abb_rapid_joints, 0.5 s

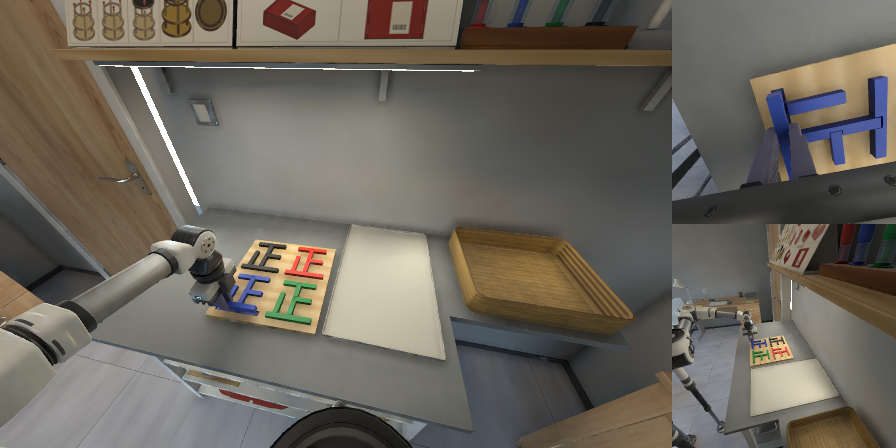R joints -96 102 98 109 82 78 -94, 591 324 54, 1 1 -100, 99 -12 1, 13. Torso joints 617. Base. Head 3 38. Camera 256 4 601, 79 4 -62, 5 -100 0
MoveAbsJ [-96.3,101.8,98.4,109.0,81.9,78.0,-94.0], vmax, fine, tool0;
g_MoveTo 12.9;
Set_torso [616.6];
Set_base [0.0,0.0,0.0];
Set_head [3.0,38.0];

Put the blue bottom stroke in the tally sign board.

MoveAbsJ [-95.9,101.4,98.9,108.6,81.7,78.1,-93.9], vmax, fine, tool0;
g_MoveTo 0.0;
Set_base [0.1,0.0,0.0];
